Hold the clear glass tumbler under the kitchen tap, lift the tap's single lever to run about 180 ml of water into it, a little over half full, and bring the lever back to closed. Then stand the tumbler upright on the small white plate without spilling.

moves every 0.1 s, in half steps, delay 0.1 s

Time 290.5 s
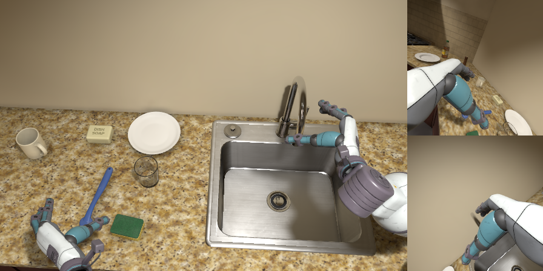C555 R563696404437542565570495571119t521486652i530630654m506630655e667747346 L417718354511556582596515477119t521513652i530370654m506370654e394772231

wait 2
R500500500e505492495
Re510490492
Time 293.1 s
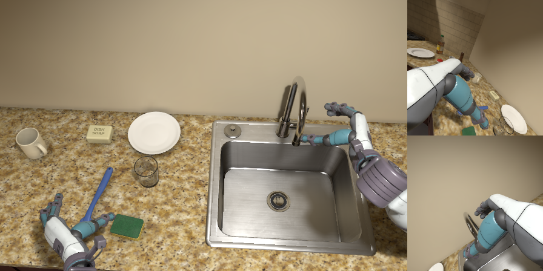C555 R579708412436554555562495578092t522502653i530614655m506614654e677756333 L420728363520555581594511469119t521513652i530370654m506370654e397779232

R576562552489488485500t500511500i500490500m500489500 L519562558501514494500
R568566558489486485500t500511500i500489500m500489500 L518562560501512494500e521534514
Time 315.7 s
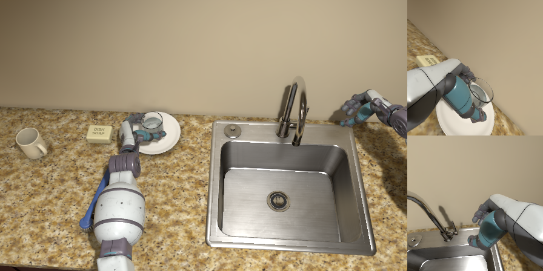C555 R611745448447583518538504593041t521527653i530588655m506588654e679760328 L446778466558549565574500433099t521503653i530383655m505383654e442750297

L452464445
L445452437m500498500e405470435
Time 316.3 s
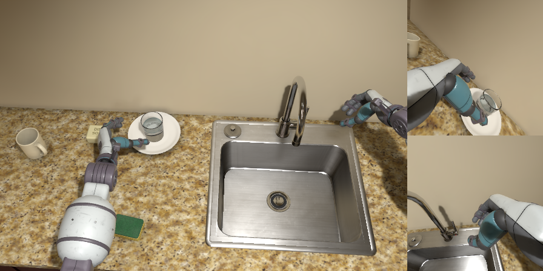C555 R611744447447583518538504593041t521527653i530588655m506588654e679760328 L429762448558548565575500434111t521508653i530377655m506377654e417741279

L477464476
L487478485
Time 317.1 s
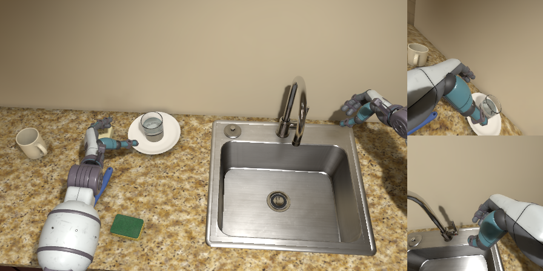C555 R611745447447583518538504593041t521527653i530588655m506588654e679760328 L426757444559549565574500433111t521508653i530377655m506377654e413739275

L500502500
hold
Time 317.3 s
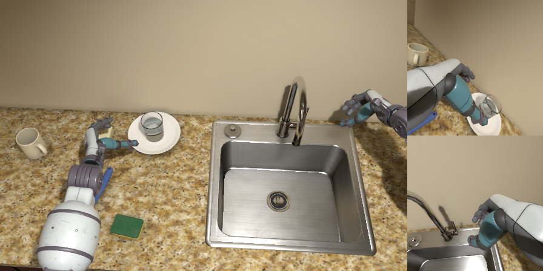C555 R611744447447583518538504593041t521527653i530588655m506588654e679760328 L426757444559548565574500433111t521508653i530377655m506377654e413739275

L500502502
hold
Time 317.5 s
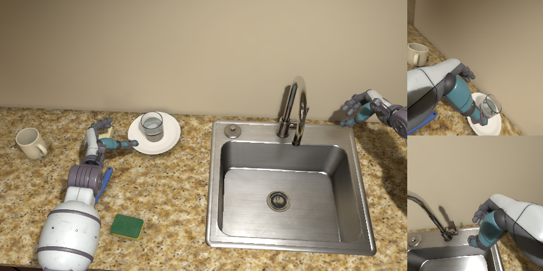C555 R611745447447583518538504593041t521527653i530588655m506588654e679760328 L426757444559549565574500433111t521508653i530377655m506377654e413739275

hold
hold
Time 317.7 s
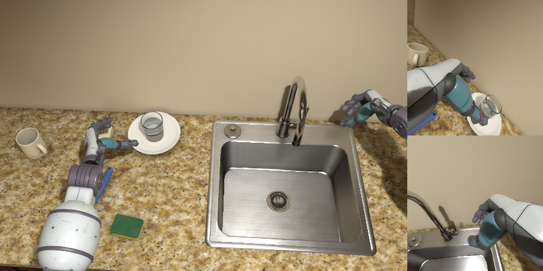C555 R611745447447583518538504593041t521527653i530588655m506588654e679760328 L426757444559548565574500433111t521508653i530377655m506377654e413739275

hold
hold
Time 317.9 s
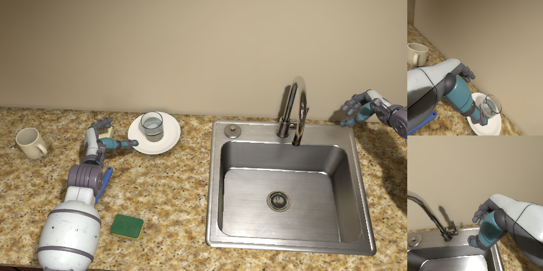C555 R611745447447583518538504593041t521527653i530588655m506588654e679760328 L426757444559548565574500433111t521508653i530377655m506377654e413739275

hold
hold
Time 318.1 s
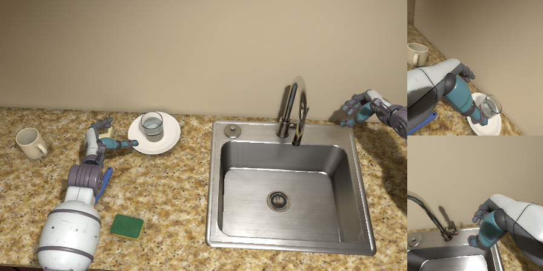C555 R611745447447583518538504593041t521527653i530588655m506588654e679760328 L426757444559549565574500433111t521508653i530377655m506377654e413739275

hold
hold
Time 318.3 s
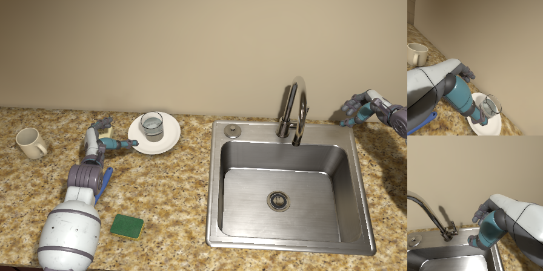C555 R611745447447583518538504593041t521527653i530588655m506588654e679760328 L426757444559549565574500433111t521508653i530377655m506377654e413739275

hold
hold
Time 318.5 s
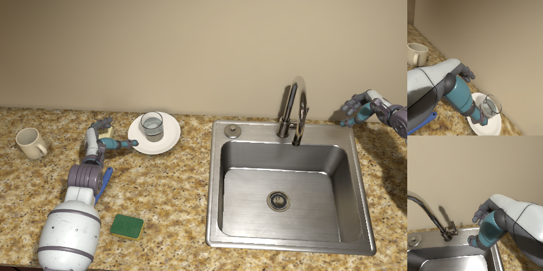C555 R611745447447583518538504593041t521527653i530588655m506588654e679760328 L426757444559549565574500433111t521508653i530377655m506377654e413739275

hold
hold
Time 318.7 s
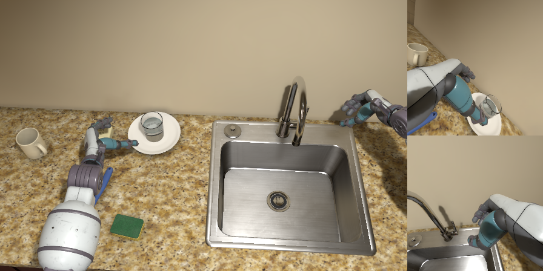C555 R611745447447583518538504593041t521527653i530588655m506588654e679760328 L426757444559549565574500433111t521508653i530377655m506377654e413739275

hold
hold
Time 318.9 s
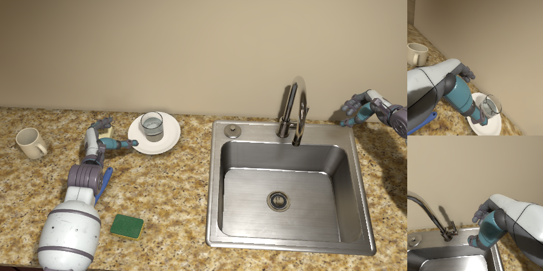C555 R611745447447583518538504593041t521527653i530588655m506588654e679760328 L426757444559549565574500433111t521508653i530377655m506377654e413739275

done
